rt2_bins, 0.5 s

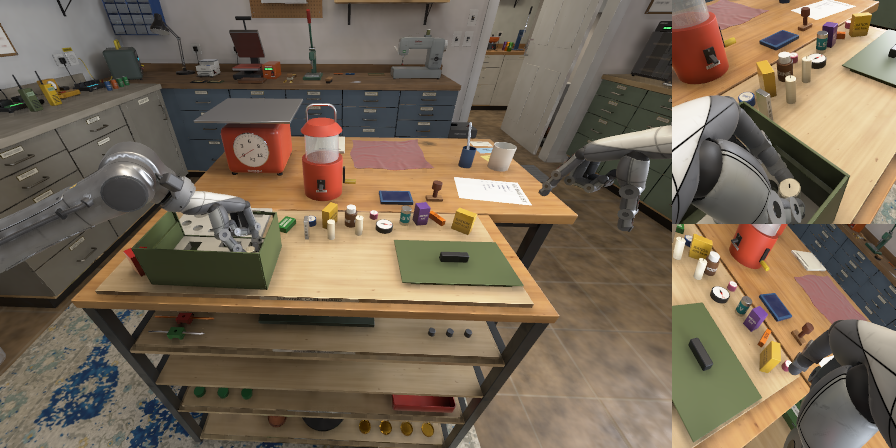R 563 -393 1044, 0 0 -100, 88 48 0, 74, tips 9 -10 133, 17 112 134, 7 47 80, -11 43 72. L 556 197 928, -31 -38 -87, -86 49 10, 4, tips 16 -37 134, 17 -66 135, 7 -49 68, -11 -47 60. Base. Head 3 36. Camera 142 3 1301, 81 4 -59, 5 -100 0

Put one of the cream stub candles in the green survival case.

0 128 128 128 128 128 128 74 128 128 128 128 128 128 128 128 128 128 128 128 128 127 123 125 128 128 255 128 128 128 128 128 128 128 128 128 128 128 128 128 128 128 128 128
